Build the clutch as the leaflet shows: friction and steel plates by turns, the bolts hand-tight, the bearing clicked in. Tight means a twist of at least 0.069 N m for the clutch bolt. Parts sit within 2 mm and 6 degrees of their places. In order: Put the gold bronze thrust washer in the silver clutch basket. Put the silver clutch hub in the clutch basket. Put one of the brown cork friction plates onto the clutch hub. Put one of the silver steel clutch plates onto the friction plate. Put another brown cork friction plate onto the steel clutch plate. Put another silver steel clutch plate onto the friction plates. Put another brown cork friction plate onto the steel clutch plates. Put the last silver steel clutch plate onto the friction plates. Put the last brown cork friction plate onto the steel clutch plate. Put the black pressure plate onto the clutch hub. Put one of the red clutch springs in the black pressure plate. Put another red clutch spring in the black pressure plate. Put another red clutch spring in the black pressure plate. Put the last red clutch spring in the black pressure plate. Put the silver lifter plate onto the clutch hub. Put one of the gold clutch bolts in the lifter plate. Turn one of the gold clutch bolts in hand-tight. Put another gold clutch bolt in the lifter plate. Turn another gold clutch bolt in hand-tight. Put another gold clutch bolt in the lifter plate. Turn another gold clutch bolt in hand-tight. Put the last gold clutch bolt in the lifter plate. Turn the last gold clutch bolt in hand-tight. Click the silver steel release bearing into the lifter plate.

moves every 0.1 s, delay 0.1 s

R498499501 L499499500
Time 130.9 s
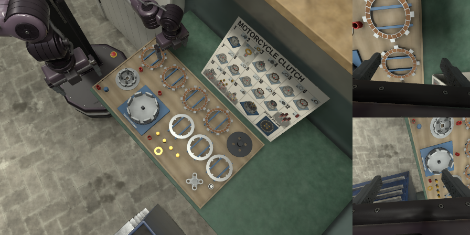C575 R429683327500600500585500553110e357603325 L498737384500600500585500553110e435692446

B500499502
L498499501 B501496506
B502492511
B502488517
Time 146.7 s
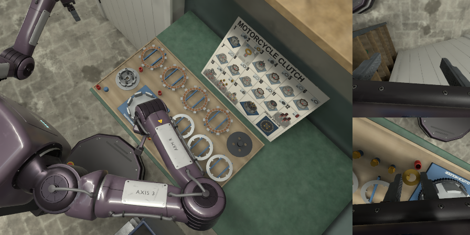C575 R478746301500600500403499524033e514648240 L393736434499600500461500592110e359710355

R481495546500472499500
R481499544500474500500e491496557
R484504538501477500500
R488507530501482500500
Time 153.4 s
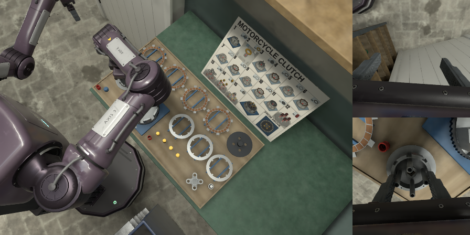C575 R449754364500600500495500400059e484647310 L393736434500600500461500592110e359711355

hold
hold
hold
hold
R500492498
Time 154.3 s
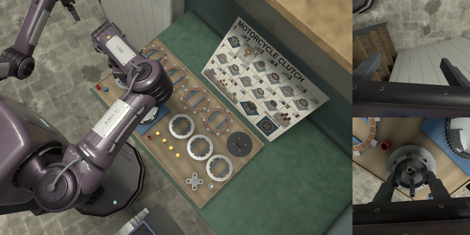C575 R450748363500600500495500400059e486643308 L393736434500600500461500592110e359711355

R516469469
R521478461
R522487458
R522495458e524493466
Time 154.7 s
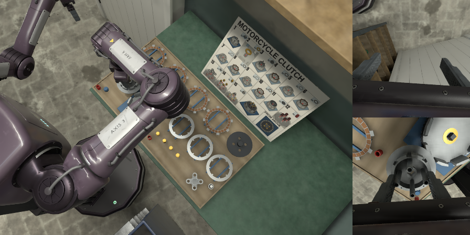C575 R456735351500600500495500400059e496634297 L393736434500600500461500592110e359710355

R522500459e520495467
R518504465
R514505472
R509506481
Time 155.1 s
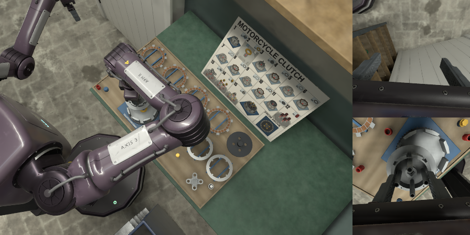C575 R465735334500600500495500400059e506632281 L393736434500600500461500592110e359710355

R505505489
R502503495
hold
hold
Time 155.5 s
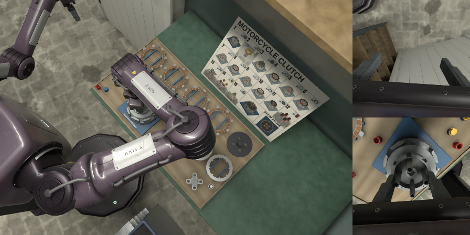C575 R468737328500600500495500400059e508633277 L393736434500600500461500592110e359710355

hold
R499506499
R499513499
R499514498
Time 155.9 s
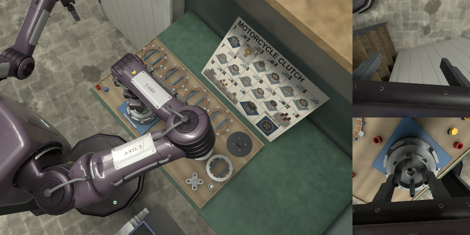C575 R468740328500600500495500400059e508635278 L393736434500600500461500592110e359710355

R500510499
R500510499
R500510499
R500509498
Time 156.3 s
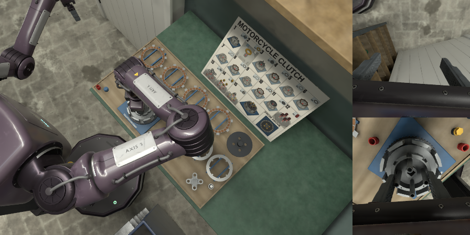C575 R468744328500600500495500400059e508638279 L393736434500600500461500592110e359710355

R499506498
R500503499
R500500499
hold
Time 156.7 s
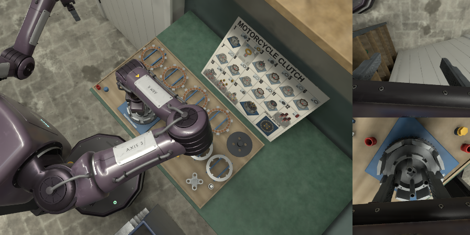C575 R468748328500600500495500400059e508640279 L393736434500600500461500592110e359710355

hold
R500499499500500500514
R500499499500500500510
hold
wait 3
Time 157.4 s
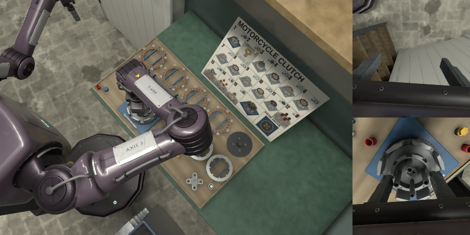C575 R468748328500600500495500400069e508640280 L393736434500600500461500592110e359710355

R500495498
R500487498e500490498
R501479501500501500500
R503475505500504500500
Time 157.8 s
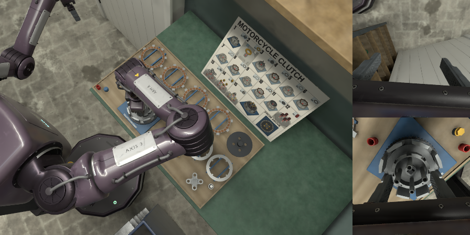C575 R468744328500600500495500400069e508638279 L393736434500600500461500592110e359710355

R511479514500512500500
R522488526500522500500
R528499534500528500462
R529508536500529500500
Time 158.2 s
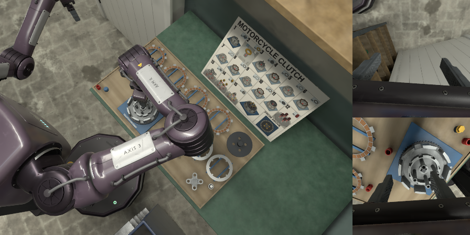C575 R475737337500600500471500404069e508634278 L393736434500600500461500592110e359710355

R528516535500528500500e490515523
R526522532500527500500e489517523
R520525526501522499500e489520521
R514526517501515499500e490521517
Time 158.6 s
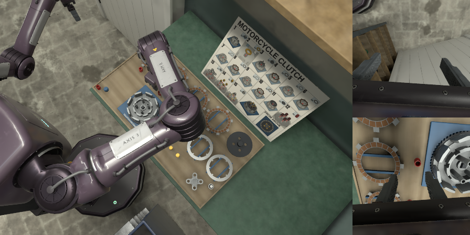C575 R488747353500600499432499427036e503643289 L393736434500600500461500592110e359711355

R509522510501509499500e492516514
R504516503
R501508500501501500500
R500502499
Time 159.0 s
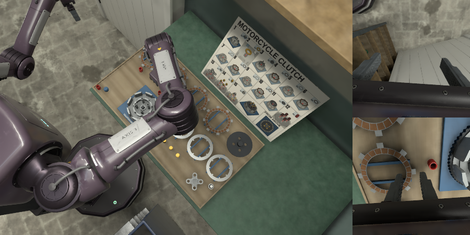C575 R491754356500600500426500432031e501647292 L393736434500600500461500592110e359710355

hold
hold
hold
R500506499
R500511499
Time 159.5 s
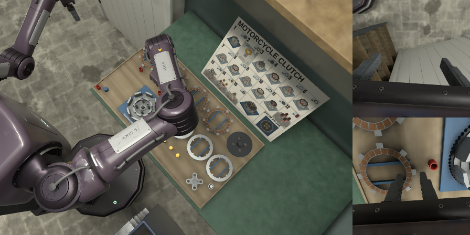C575 R491754357500600500426500433031e501648292 L393736434500600500461500592110e359710355

R500513498
R500511499
R500508498
R500505498
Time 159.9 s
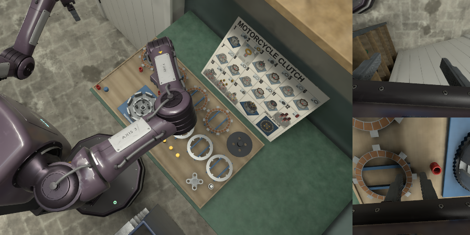C575 R491759357500600500426500433031e500651293 L393736434500600500461500592110e359710355

R500502499
hold
hold
R500499498500500500470
hold
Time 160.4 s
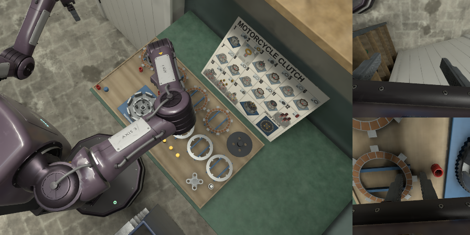C575 R491761357500600500426500433031e500652293 L393736434500600500461500592110e359710355

hold
hold
hold
hold
hold
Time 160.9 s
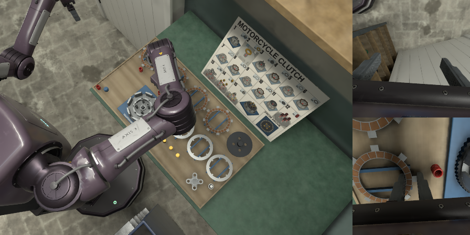C575 R491761356500600500426500433020e500652293 L393736434500600500461500592110e359710355

hold
R499491499
R498481498
R494469492
R488462484
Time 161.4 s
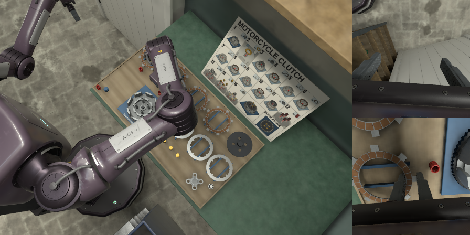C575 R490756356500600500426500433020e501650292 L393736434500600500461500592110e359710355

R480463474e511477482
R473470466
R468479461
R466486460
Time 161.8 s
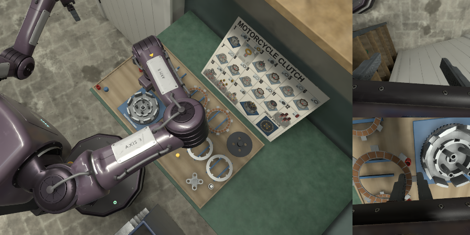C575 R480741344500600501426501433020e506641283 L393736434500600500461500592110e359710355

R465492459
R466497459e504500490
R469501463e502500495
R475503470
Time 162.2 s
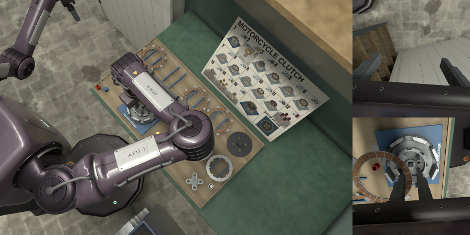C575 R465738327500600501426501433020e509640276 L393736434500600500461500592110e359710355

R483505479
R490506487
R495503495
R498500498
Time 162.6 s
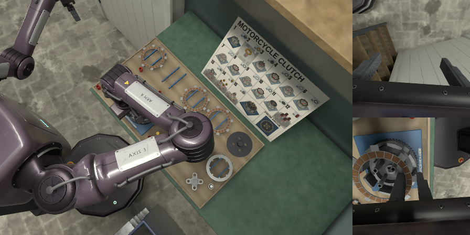C575 R459740319500600500426500433020e510641276 L393736434500600500461500592110e359710355

hold
hold
R499507498500499500500
R499514498
R499516499500499500500
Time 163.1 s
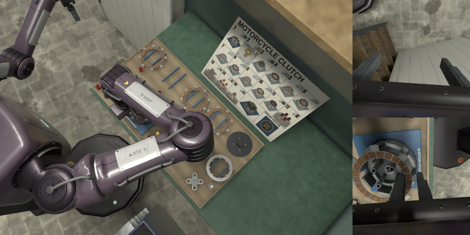C575 R458743319500600500427500432020e510643277 L393736434500600500461500592110e359710355

R500514500
R500511499
R500508498
R500506499
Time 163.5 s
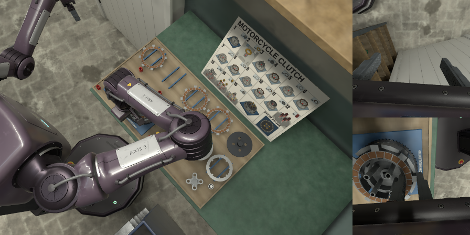C575 R459748319500600500427500432020e509646277 L393736434500600500461500592110e359710355

R500507499500500500515
R500507499501500500507
hold
hold
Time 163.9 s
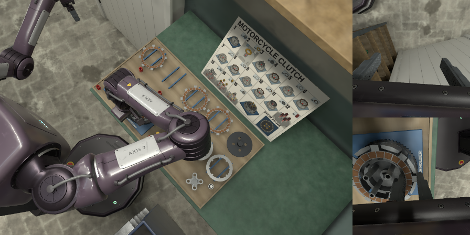C575 R459748320500600500427500432025e509646278 L393736434500600500461500592110e359710355

hold
hold
R499499498500500500500
hold
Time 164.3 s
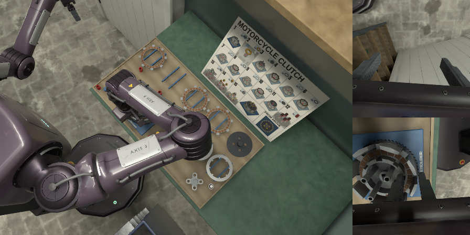C575 R459750319500600500427500432027e509647278 L393736434500600500461500592110e359710355

hold
hold
hold
R500489499
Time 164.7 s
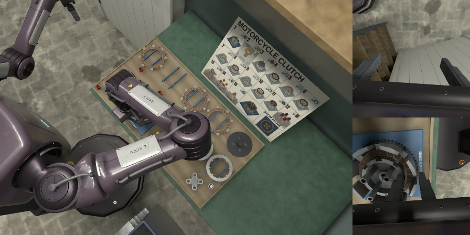C575 R459750319500600500427500431027e509647278 L393736434500600500461500592110e359710355

R501477498
R508465496e504478487
R517461492e506475477
R531474487e509484464
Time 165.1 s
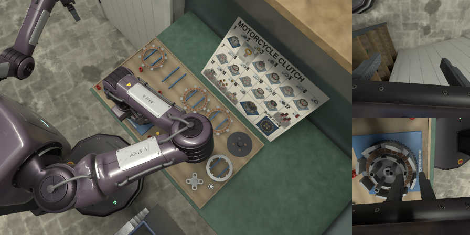C575 R460741319500600500427500431027e510642274 L393736434500600500461500592110e359710355

R542494482500501500500
R547511480
R546522481
R543527482
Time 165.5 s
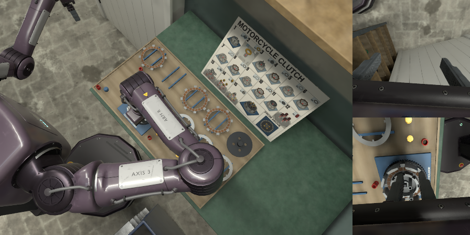C575 R477737312500600500427500432027e514639256 L393736434500600500461500592110e359710355

R539529484
R533527486e500508485
R527523488500501499500
R518516492
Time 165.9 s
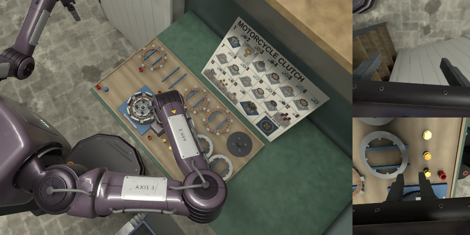C575 R494749305500600500427499432027e515644244 L393736434500600500461500592110e359710355

R510510494
R505504498
hold
hold
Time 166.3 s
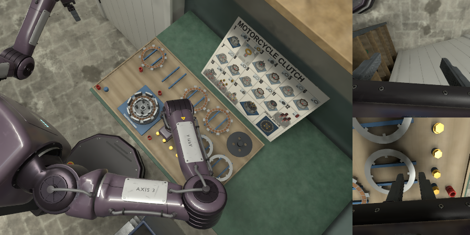C575 R500755303500600500426500433027e514646241 L393736434499600500461500592110e359710355

hold
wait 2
R498499500
hold
R498499500
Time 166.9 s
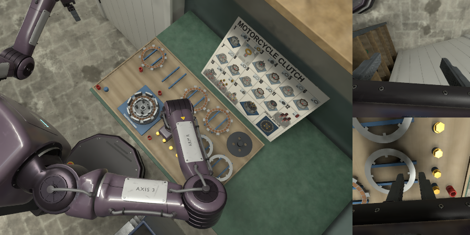C575 R500755303500600500426500433027e514646242 L393736434499600500461500592110e359710355

hold
hold
R499505499
R499511499
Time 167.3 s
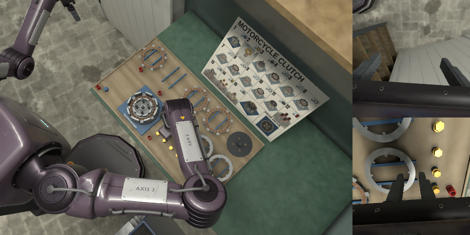C575 R500755303500600500426500433027e514646242 L393736434500600500461500592110e359710355

R499512499
R499510500
R499507499
R499504499
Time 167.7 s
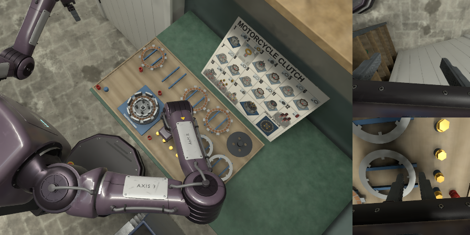C575 R500760303500600500426500433027e515648244 L393736434499600500461500592110e359710355

R499502499
hold
hold
R499499500500500500473
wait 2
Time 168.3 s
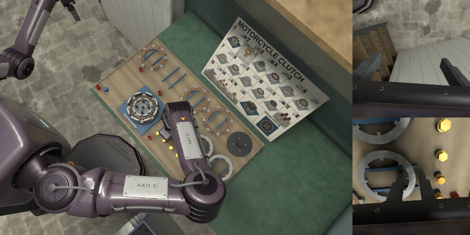C575 R500761303500600500426500433027e515648244 L393736434499600500461500592110e359710355

hold
hold
hold
hold
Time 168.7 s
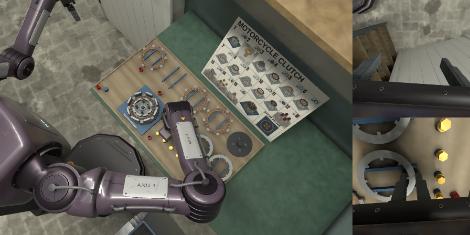C575 R500761303500600500426500433015e515648244 L393736434499600500461500592110e359710355

hold
R499492499
R498483500
R491472503
R482465507
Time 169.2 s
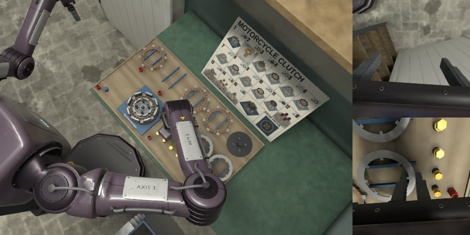C575 R499756303500600500426500433015e515647243 L393736434499600500461500592110e359710355

R471466511500500500500
R463471516
R458476518
R456481519e498492539
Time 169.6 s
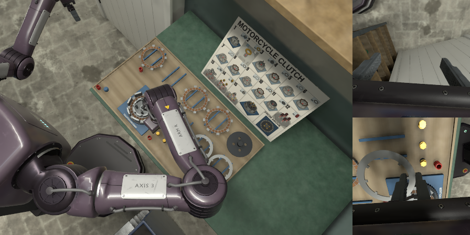C575 R483741310500600500426500433015e515643251 L393736434499600500461500592110e359710355

R455486519e495492544
R456491518e491496547
R461497516
R468503512
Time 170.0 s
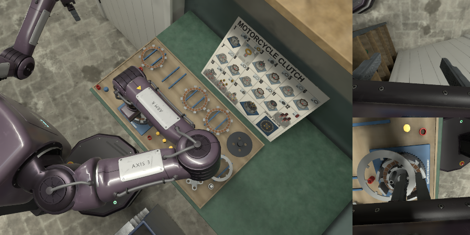C575 R467737318501600500426500433015e513640266 L393736434500600500461500592110e359710355

R480507507
R491508503
hold
hold
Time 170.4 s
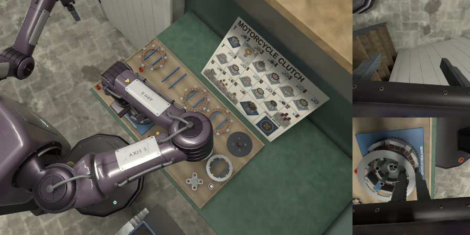C575 R459740321500600500426500433015e510643276 L393736434500600500461500592110e359710355

hold
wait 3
R500500499
hold
R500500498
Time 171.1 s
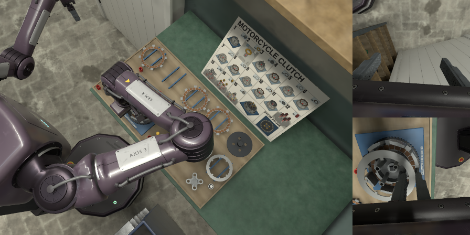C575 R460740321500600500426500433015e510643276 L393736434500600500461500592110e359710355

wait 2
R500499499
R500503499
R500509499
R500514499
